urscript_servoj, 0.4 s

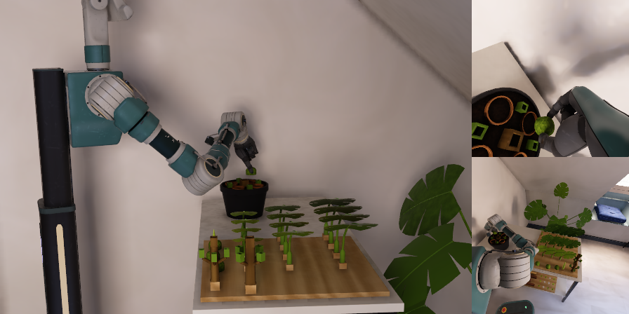R joints 44 7 -48 91 33 -72 -29, 583 120 158, 39 -11 -91, 27 96 0, 16, tips 15 25 124, 16 67 125, 6 45 62, -10 43 56, -22 42 51. Torso joints 737. Base. Camera -196 -1810 594, 35 92 -19, 93 -36 -2
servoj([0.7672, 0.1293, -0.8307, 1.5935, 0.5839, -1.2564, -0.5039])
rq_move(213)
set_thumb([0.015, 0.025, 0.124])
set_index([0.016, 0.067, 0.125])
set_middle([0.006, 0.045, 0.062])
set_ring([-0.010, 0.043, 0.056])
set_little([-0.022, 0.042, 0.051])
set_torso([0.737])
set_base([0.000, 0.000, 0.0000])

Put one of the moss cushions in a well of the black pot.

servoj([0.7372, 0.1293, -0.8466, 1.5904, 0.5599, -1.2269, -0.4999])
rq_move(252)
set_thumb([0.015, 0.032, 0.122])
set_index([0.016, 0.061, 0.123])
set_ring([-0.010, 0.044, 0.055])
set_little([-0.021, 0.042, 0.051])
